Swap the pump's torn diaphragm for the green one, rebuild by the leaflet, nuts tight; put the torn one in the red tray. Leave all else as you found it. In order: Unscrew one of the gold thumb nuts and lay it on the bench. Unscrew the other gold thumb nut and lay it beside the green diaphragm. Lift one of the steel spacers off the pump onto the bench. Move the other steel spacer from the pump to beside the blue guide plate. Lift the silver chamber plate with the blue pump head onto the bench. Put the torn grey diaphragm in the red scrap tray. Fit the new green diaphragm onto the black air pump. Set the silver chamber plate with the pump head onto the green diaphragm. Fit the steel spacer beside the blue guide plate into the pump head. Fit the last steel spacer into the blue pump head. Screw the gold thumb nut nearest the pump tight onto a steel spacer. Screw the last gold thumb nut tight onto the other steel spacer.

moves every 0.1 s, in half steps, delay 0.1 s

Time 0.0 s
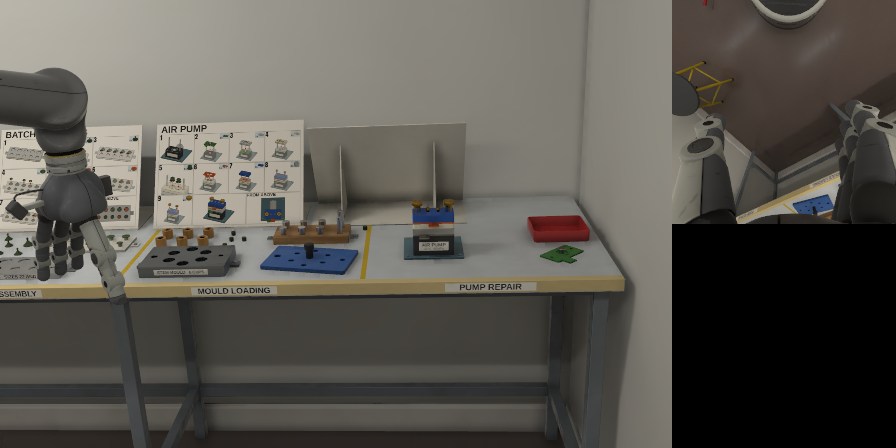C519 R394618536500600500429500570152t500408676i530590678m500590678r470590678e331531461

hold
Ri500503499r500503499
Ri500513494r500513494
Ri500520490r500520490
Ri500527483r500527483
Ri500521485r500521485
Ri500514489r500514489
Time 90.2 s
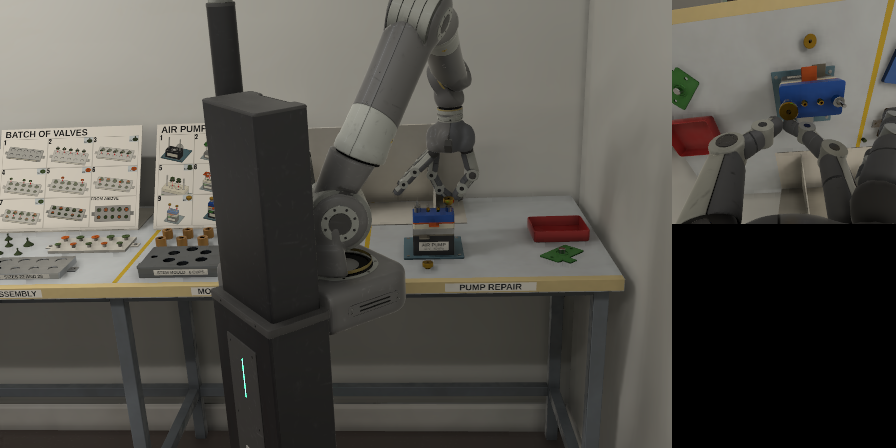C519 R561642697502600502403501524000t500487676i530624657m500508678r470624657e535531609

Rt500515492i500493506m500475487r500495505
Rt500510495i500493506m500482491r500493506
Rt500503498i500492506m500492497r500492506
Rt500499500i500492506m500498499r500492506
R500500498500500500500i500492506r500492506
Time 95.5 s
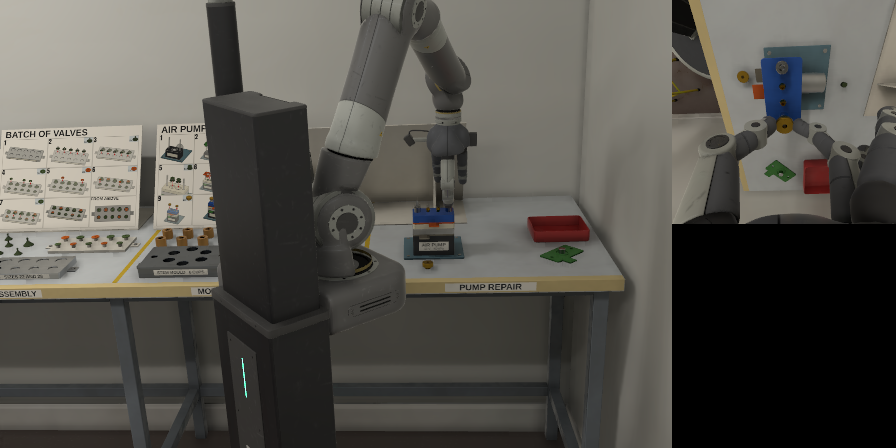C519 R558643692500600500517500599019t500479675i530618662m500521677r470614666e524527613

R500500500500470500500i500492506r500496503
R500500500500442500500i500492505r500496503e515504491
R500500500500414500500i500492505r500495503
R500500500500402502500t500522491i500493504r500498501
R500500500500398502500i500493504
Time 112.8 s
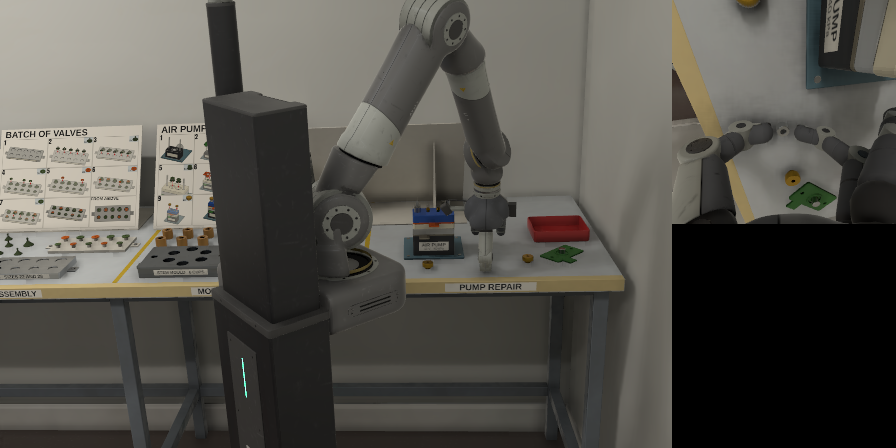C519 R577677673503599514521485597025t500474658i530625657m500523660r470625657e541534608

R500436500
R498416500
R488412499
R472418500498500502500
R448436501494500503500
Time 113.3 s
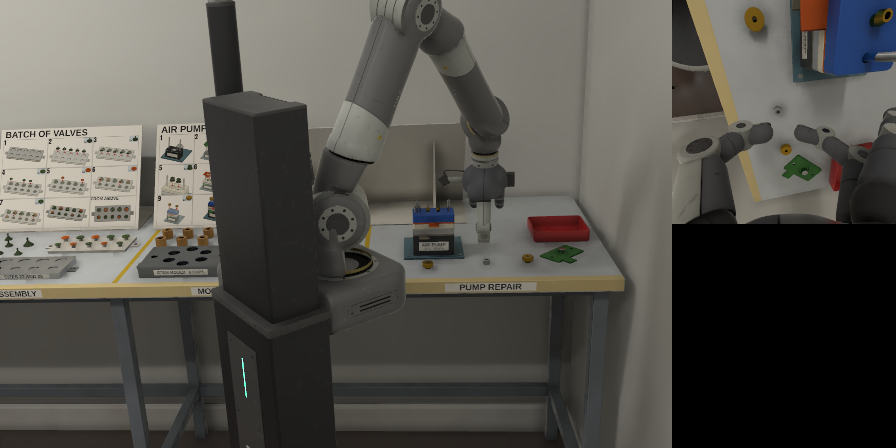C519 R574656673503599514521486597025t500474658i530625657m500523660r470625657e524526603

R428454502494500503500
R414466508494500503500
R411474518492500503500
R419480537492500503500
R427480555492500505500
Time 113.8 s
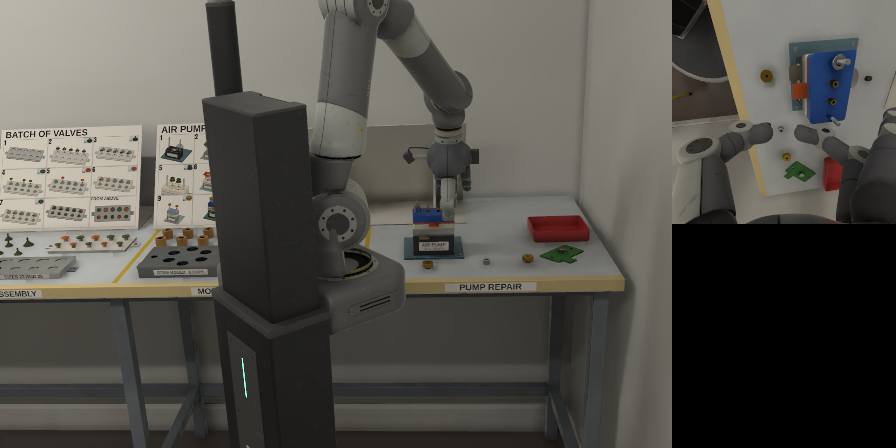C519 R553647677502600508521491597025t500474658i530625657m500523660r470625657e505522604

R438480570492498505500
R450482575492498503500
R465488561
R477490540498500502500
R487494517
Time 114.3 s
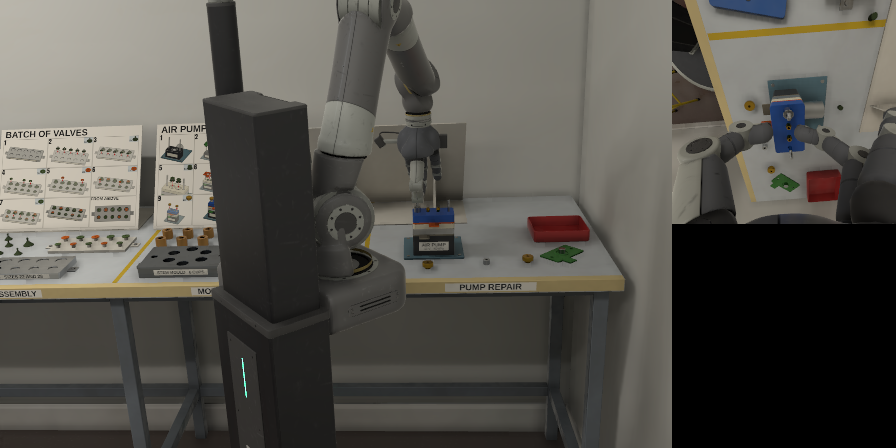C519 R540642693500600502521498598025t500474658i530625657m500523660r470625657e514524610

R497498506500500500500
R500500500
hold
hold
hold
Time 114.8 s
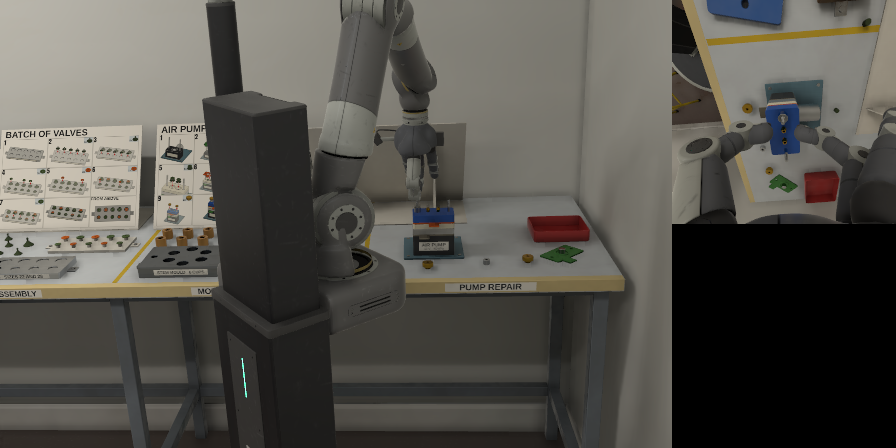C519 R540642694500600502521498598025t500474658i530625657m500523660r470625657e515524610

R500516500
R500532500e527508506
R502538500
R502534500
R498526500
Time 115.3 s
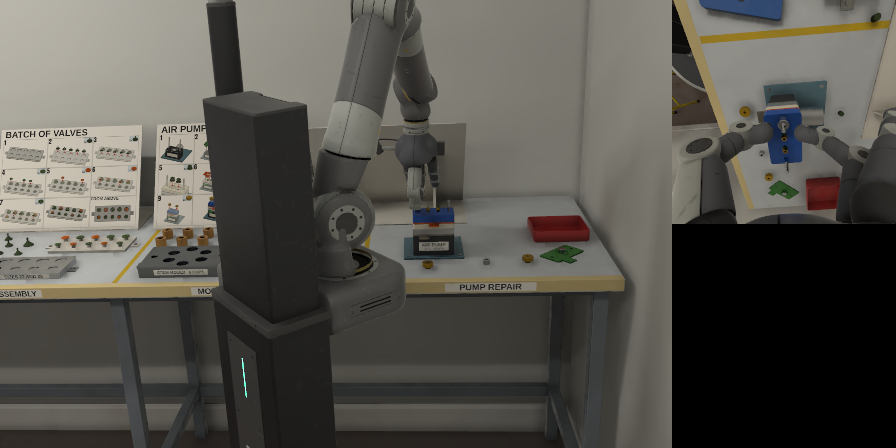C519 R540650694500600502521498598025t500474658i530625657m500523660r470625657e520526612

R500518500
hold
hold
Rt500504500m500496500
Rt500505500m500495500
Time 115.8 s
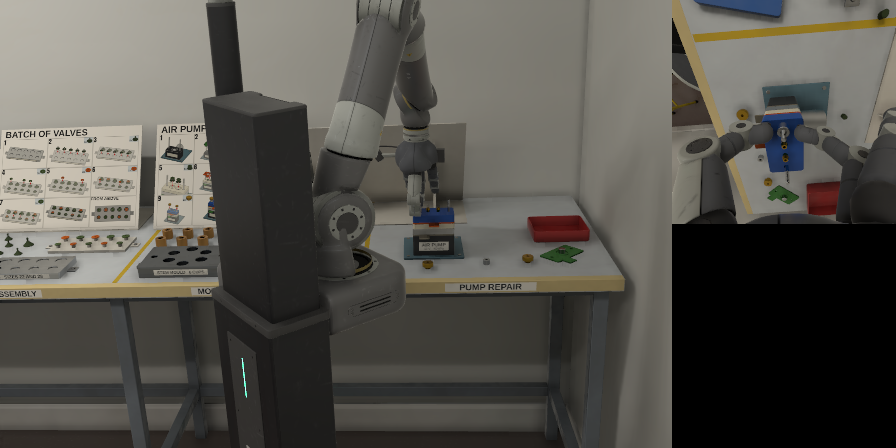C519 R540652694500600502521498598024t500475658i530625657m500522660r470625657e522526613

R500500500m500495500
Rt500504500m500495500
Rm500495500
Rt500503500m500495500
Rt500499500m500498499
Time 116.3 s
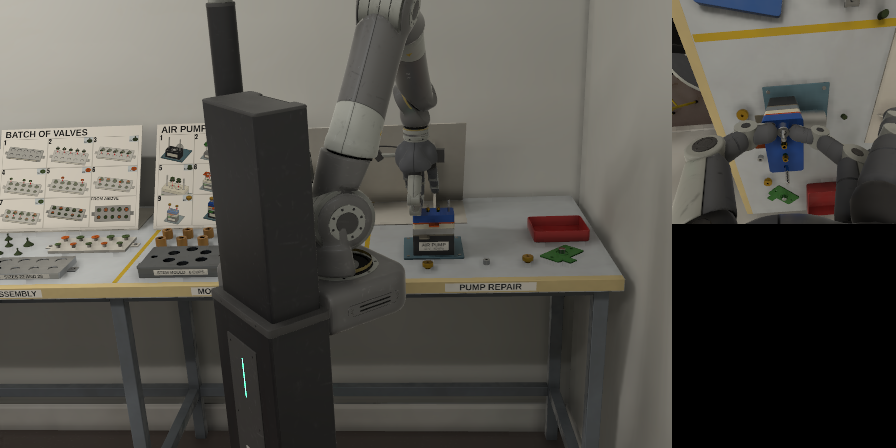C519 R540652694500600502521498598013t500480658i530625657m500516661r470625657e522526613

Rt500502498i500496503m500495496r500498502
Rt500504497i500493506m500492495r500493506
Rt500505497i500493506m500492495r500491508
Rt500506497i500492506m500491496r500491507
Rt500505498i500492506r500491506
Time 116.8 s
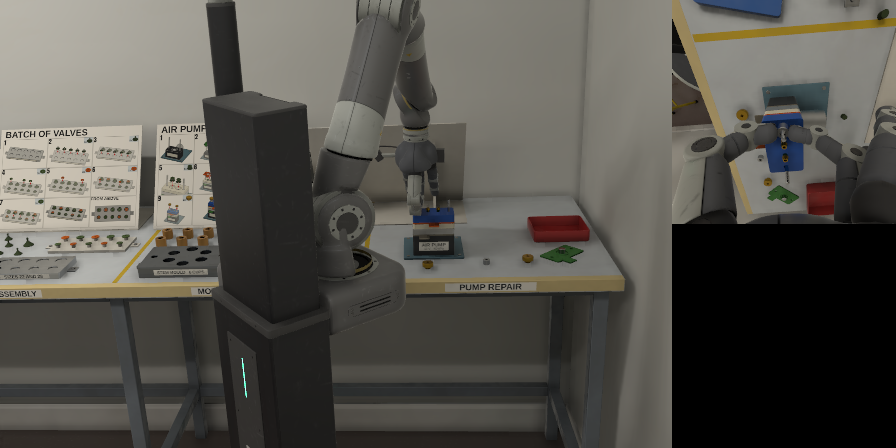C519 R540652694500600502521498598011t500480657i530617664m500514659r470616665e522527613

Ri500492506r500494505
Rt500505498i500492505r500498501
Ri500492505
Ri500493504r500498501
R500490500i500492504r500495503
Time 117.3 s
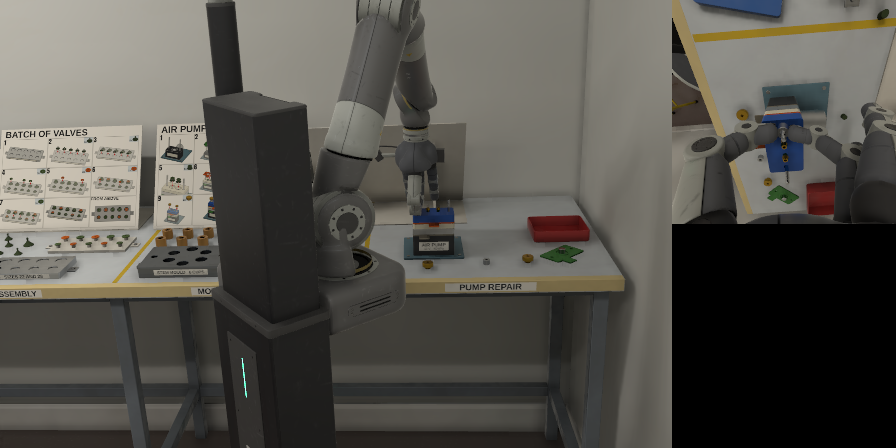C519 R540652694500600502521498598011t500480657i530605672m500514659r470608670e522526613

R500478500
R500472498i500495503r500495502
R500472498i500495502r500497502
R500472500r500497502
R500476500r500496502
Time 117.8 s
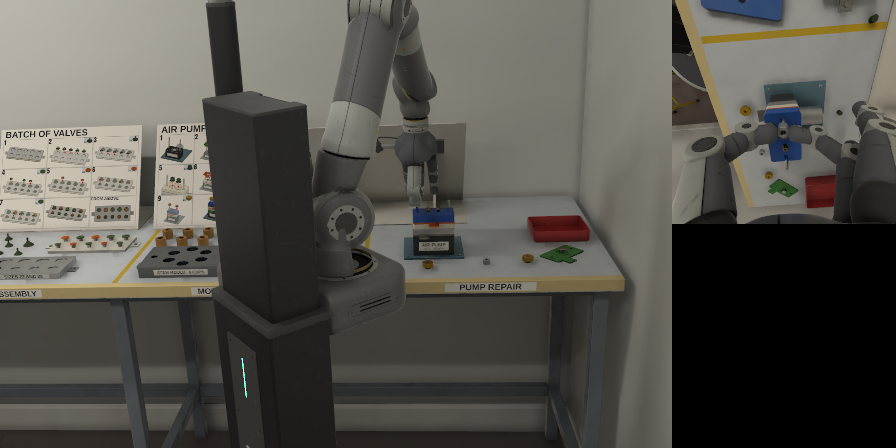C519 R540645694500600502520498598011t500481657i530595676m500514659r470602674e517525611

R500486500r500499500
R500496500
Rr500499500
hold
Rr500496501
R492494497502498500500
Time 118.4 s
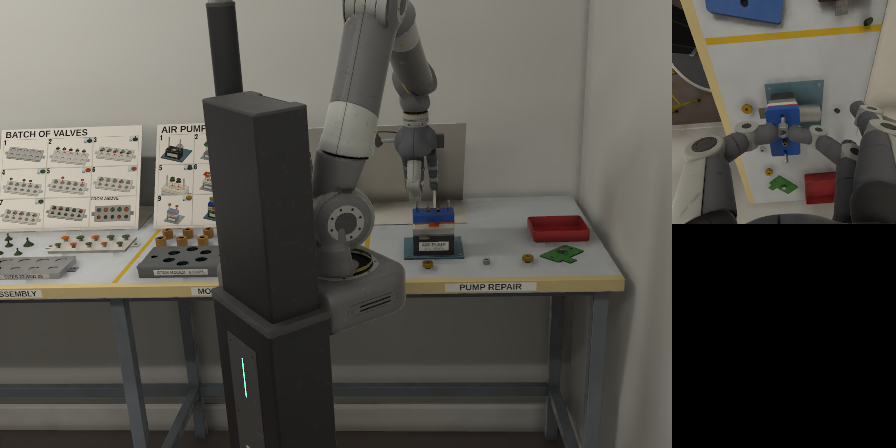C519 R540643694500600502521498598011t500481657i530595676m500514659r470597675e516524610

R479490494504494500500r500498501
R455490488508486499500
R434498482510478499500
R426510476512474499500
R430524478510476499500
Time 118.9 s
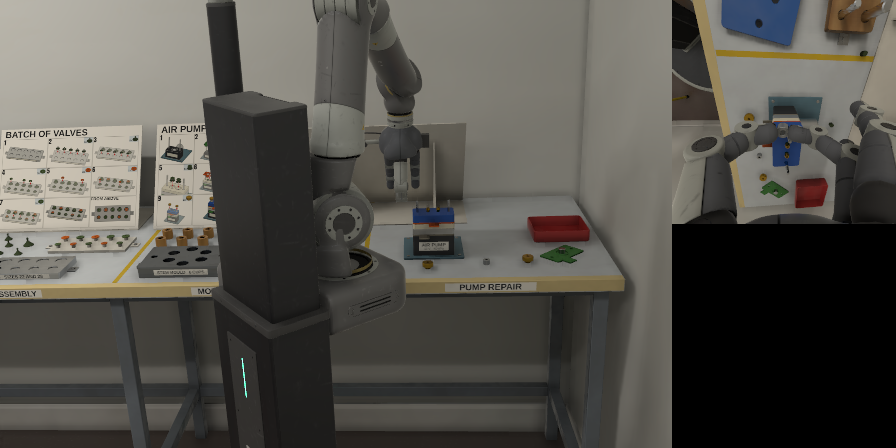C519 R526643690500599510505490599011t500481657i530595676m500514659r470595676e496521605

R450544484508482501500
R469564491506488501500
R488580495
R496590498
R498592500
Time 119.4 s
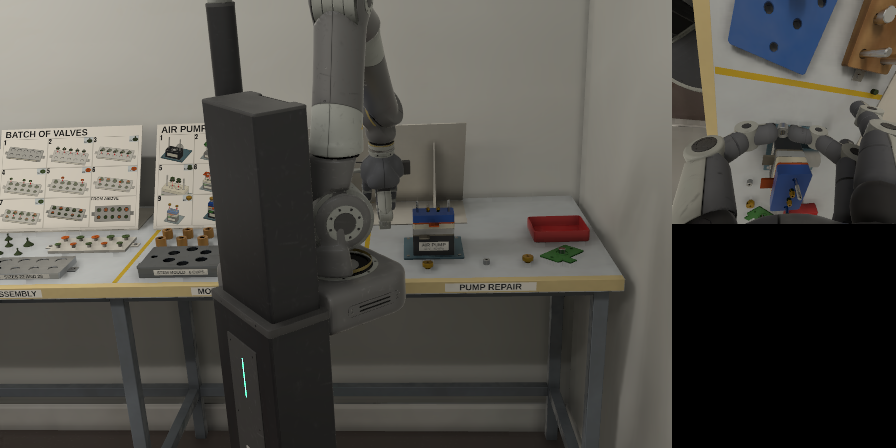C519 R519661688499599514496486599011t500481657i530595676m500514659r470595676e508523609

R498586500
R498564500
R500542500
R500526498
R500518498t500504498m500493497
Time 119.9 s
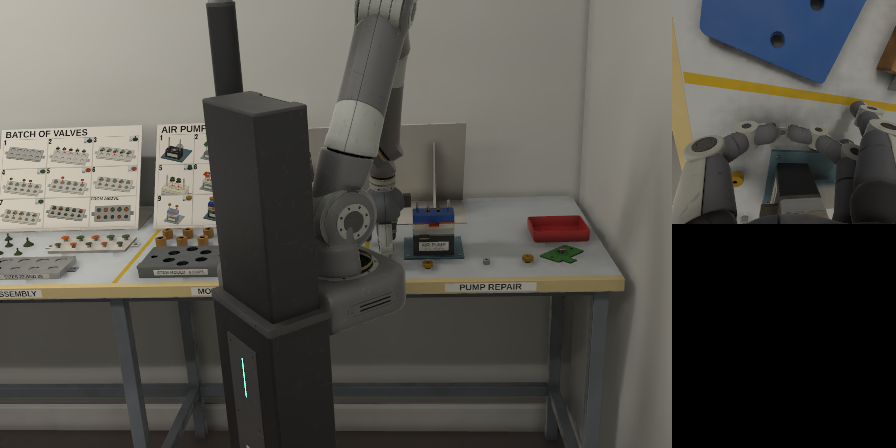C519 R518677688499599514496486599011t500481657i530595676m500514659r470595676e521528620

R500510500t500502499m500497499
Rt500499500m500501500
Rt500498500m500502500
Rt500496500m500503499
Rt500496500m500504499
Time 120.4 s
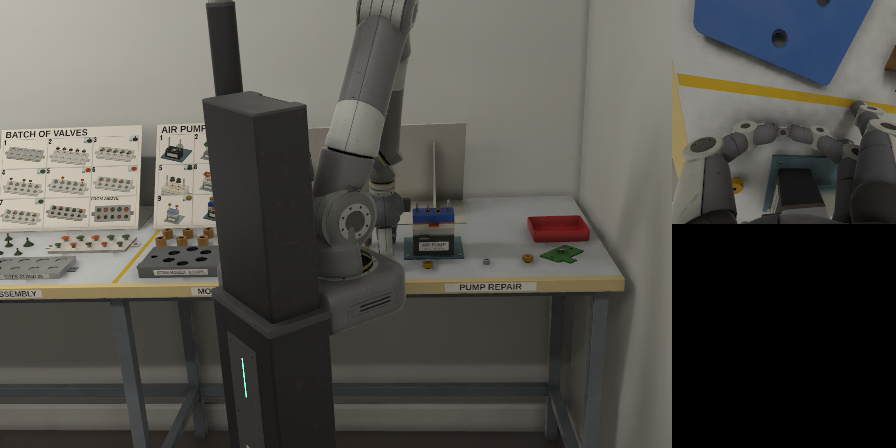C519 R518678688499599514496486599015t500478657i530595676m500517660r470595676e522528622

Rt500495500i500514493m500506500r500513493
Rt500497500i500517491r500519489
Ri500517490r500522486
Ri500516489r500517488
Rt500500501i500513490m500501500r500511492
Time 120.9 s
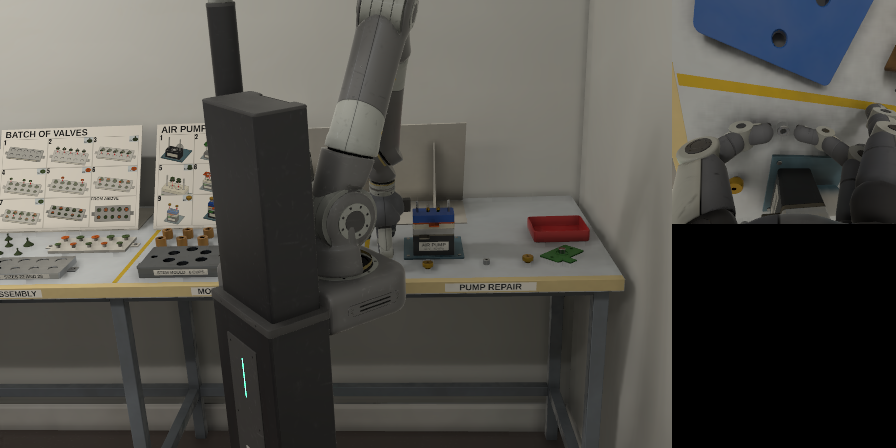C519 R518678688499599514496486599025t500474657i530615665m500523660r470618662e522528622

Ri500509493r500506495
hold
Ri500504496
Ri500503497r500501499
R500498500i500503497
R500488500
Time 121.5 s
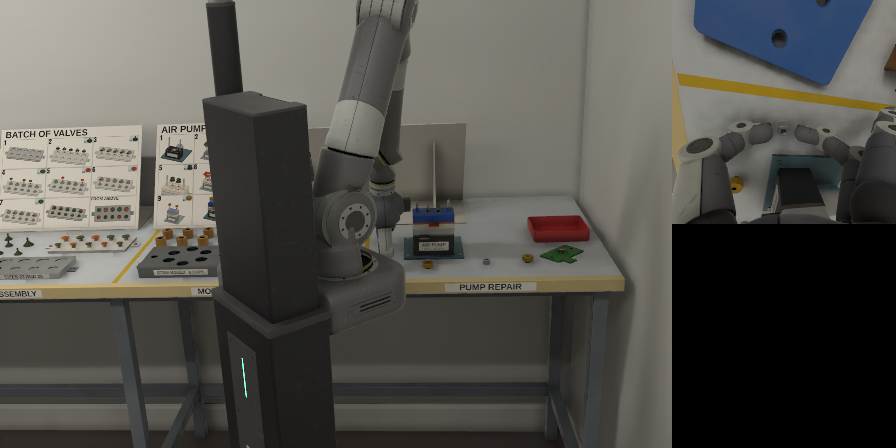C519 R518678688499599514496486599026t500474658i530622659m500523660r470624657e522528621

R500472500i500504496
R504450500500498500500
R506430501500496500500
R512424501498486500500
R520426502496472500500t500497500i500503497m500503500
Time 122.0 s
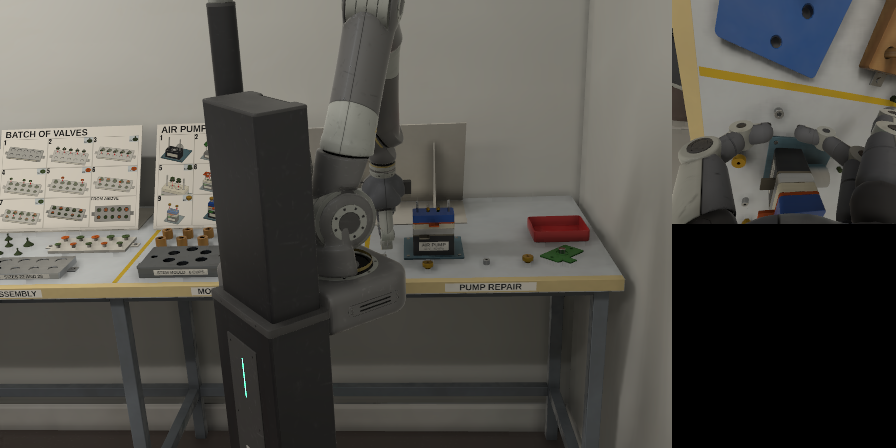C519 R520663688499599514490486599026t500474658i530622659m500523660r470624657e512524610

R533434507494456501500t500489500m500512501
R541444508494444501500t500486507m500520514
R553452509492432499500t500477517i500505496m500524518
R561456511492420497500t500472516m500520512
R565460512492414495500t500477510i500503497m500517505
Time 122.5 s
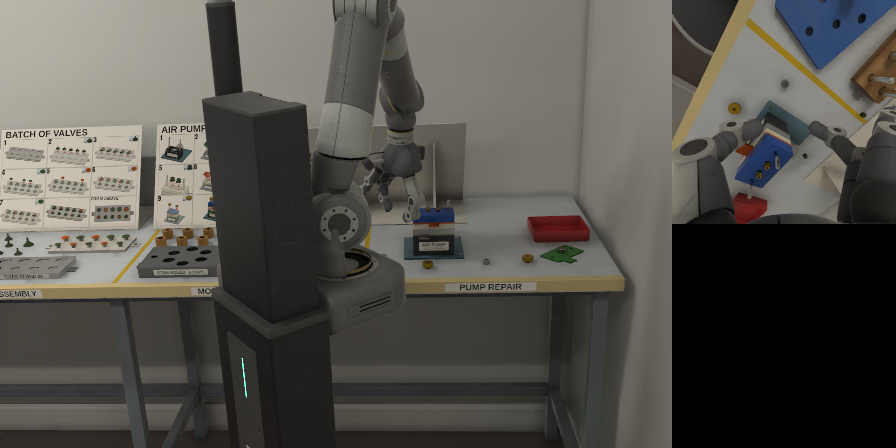C519 R532648690495600507438491578076t500451672i530624657m500550677r470624657e515524606

R565462512493414495500
R561462511495418492500t500495500m500506501
R559464509495424492500
R543474506497442492500
R529484505497462494500
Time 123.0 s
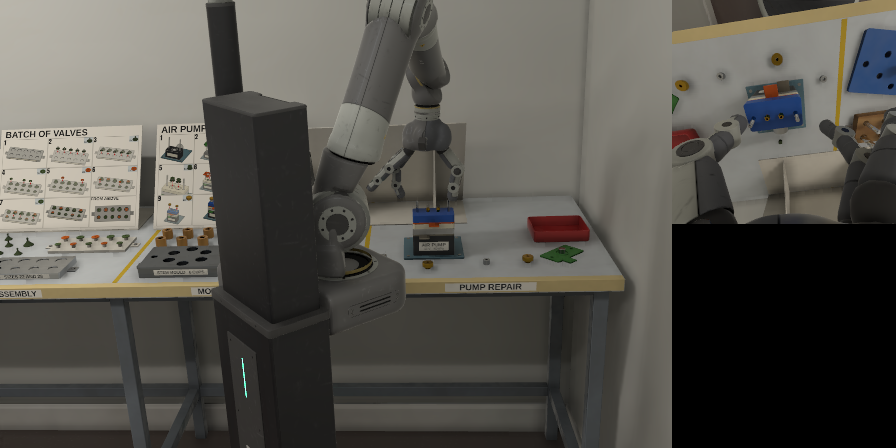C519 R547639693498600500401498517100t500437676i530625656m500560678r470624657e527527606

R514490503498480496500
hold
R502500500500500500500
hold
hold
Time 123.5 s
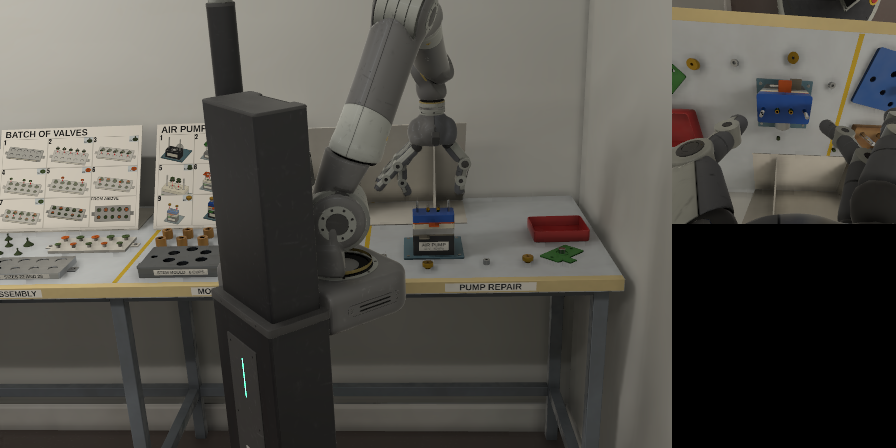C519 R549637693500600499400500508100t500438676i530625656m500560678r470624657e529528606

Rt500497501i500496503m500503500r500497502
Rt500488503i500487511m500512502r500488510
Rt500479502i500476517m500520502r500476516
Rt500476499i500471517m500519500r500471517
Rt500484499m500517499r500478512
Ri500488505m500511498
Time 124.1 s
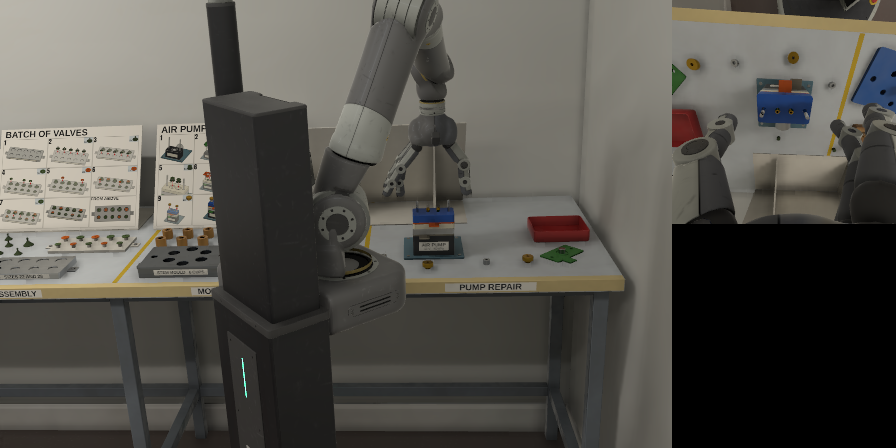C519 R549637693500600499400500508143t500415678i530598675m500582680r470598675e529528606

Rt500494499
hold
R500502500t500500499i500496501m500498500r500497500
R500510500t500510499i500488500m500489500r500489500
R500524498t500511499i500488500m500488500r500489500
